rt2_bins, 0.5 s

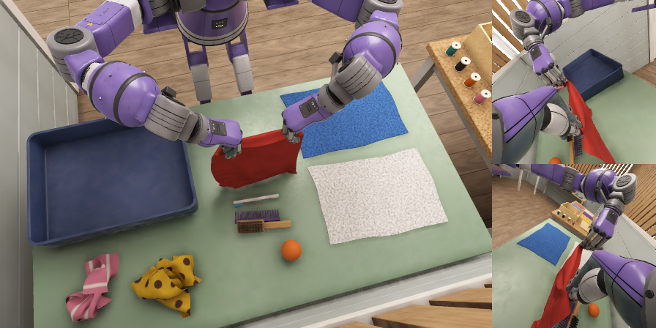R 538 -90 297, 0 0 -100, 8 100 0, 0, tips 13 45 124, 23 51 126, 4 45 124, -13 47 122. L 539 87 297, 0 0 -100, -6 100 0, 0, tips 13 -43 125, 22 -51 126, 5 -50 127, -13 -47 122. Base. Camera 883 -133 1040, -36 10 -93, 25 97 1

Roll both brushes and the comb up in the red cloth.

0 87 129 90 129 128 133 255 128 128 128 128 128 128 128 128 128 128 128 128 87 128 89 128 127 124 255 128 128 128 128 128 128 128 128 128 128 128 128 128 128 128
